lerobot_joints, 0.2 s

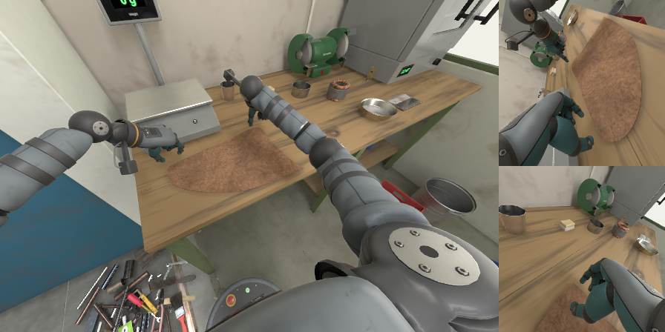R joints 63 32 -43 72 19 -95 88, 609 -304 868, 24 10 -97, 39 -92 0, 24, tips 15 20 124, 15 74 125, 6 44 74, -10 40 66, -21 39 60. L joints 86 29 -85 76 95 -52 -42, 564 31 867, 30 5 -95, -19 98 0, 25, tips 15 -19 125, 15 -75 126, 6 -44 74, -10 -40 66, -21 -39 60. Torso joints 628. Camera 124 -35 1264, 56 -28 -78, -44 -90 0
{"right_j1.pos": 63.5, "right_j2.pos": 32.2, "right_j3.pos": -43.5, "right_j4.pos": 72.3, "right_j5.pos": 19.4, "right_j6.pos": -95.3, "right_j7.pos": 88.3, "right_grip.pos": 25, "right_thumb_x.pos": 15.1, "right_thumb_y.pos": 19.6, "right_thumb_z.pos": 124.3, "right_index_x.pos": 15.2, "right_index_y.pos": 74.3, "right_index_z.pos": 125.3, "right_middle_x.pos": 6.2, "right_middle_y.pos": 43.6, "right_middle_z.pos": 74.1, "right_ring_x.pos": -9.8, "right_ring_y.pos": 40.1, "right_ring_z.pos": 66.0, "right_little_x.pos": -21.4, "right_little_y.pos": 39.1, "right_little_z.pos": 59.6, "left_j1.pos": 86.0, "left_j2.pos": 28.8, "left_j3.pos": -85.4, "left_j4.pos": 75.5, "left_j5.pos": 94.8, "left_j6.pos": -51.8, "left_j7.pos": -41.7, "left_grip.pos": 26, "left_thumb_x.pos": 15.3, "left_thumb_y.pos": -19.2, "left_thumb_z.pos": 124.8, "left_index_x.pos": 15.4, "left_index_y.pos": -74.6, "left_index_z.pos": 125.8, "left_middle_x.pos": 6.0, "left_middle_y.pos": -43.6, "left_middle_z.pos": 74.5, "left_ring_x.pos": -9.7, "left_ring_y.pos": -40.4, "left_ring_z.pos": 66.2, "left_little_x.pos": -21.5, "left_little_y.pos": -39.0, "left_little_z.pos": 59.9, "t1.pos": 628.2}

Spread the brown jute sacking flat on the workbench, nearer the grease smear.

{"right_j1.pos": 62.6, "right_j2.pos": 31.3, "right_j3.pos": -43.9, "right_j4.pos": 70.8, "right_j5.pos": 18.2, "right_j6.pos": -94.7, "right_j7.pos": 90.5, "right_grip.pos": 25, "right_thumb_x.pos": 15.1, "right_thumb_y.pos": 19.5, "right_thumb_z.pos": 124.3, "right_index_x.pos": 15.2, "right_index_y.pos": 74.4, "right_index_z.pos": 125.3, "right_middle_x.pos": 6.2, "right_middle_y.pos": 43.5, "right_middle_z.pos": 74.0, "right_ring_x.pos": -9.9, "right_ring_y.pos": 40.0, "right_ring_z.pos": 66.6, "right_little_x.pos": -21.0, "right_little_y.pos": 38.9, "right_little_z.pos": 60.3, "left_j1.pos": 86.3, "left_j2.pos": 28.6, "left_j3.pos": -88.5, "left_j4.pos": 75.1, "left_j5.pos": 96.2, "left_j6.pos": -49.1, "left_j7.pos": -42.4, "left_grip.pos": 26, "left_thumb_x.pos": 15.4, "left_thumb_y.pos": -18.8, "left_thumb_z.pos": 124.8, "left_index_x.pos": 15.4, "left_index_y.pos": -74.8, "left_index_z.pos": 125.8, "left_middle_x.pos": 6.0, "left_middle_y.pos": -43.7, "left_middle_z.pos": 74.6, "left_ring_x.pos": -9.8, "left_ring_y.pos": -40.4, "left_ring_z.pos": 66.3, "left_little_x.pos": -21.3, "left_little_y.pos": -39.1, "left_little_z.pos": 60.0, "t1.pos": 626.8}
